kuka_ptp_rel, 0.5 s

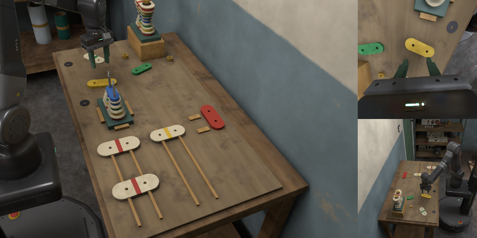R joints -50 28 92 0 60 -60, 397 296 104, 0 -1 -100, -94 -34 1, 49. Torso joints 372. Camera 250 -843 823, 29 69 -67, 93 -36 4

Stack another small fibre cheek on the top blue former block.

PTP_REL {A1 -8.15, A2 10.92, A3 -13.96, A4 0.05, A5 2.82, A6 -1.93}
GRIP(51.6)
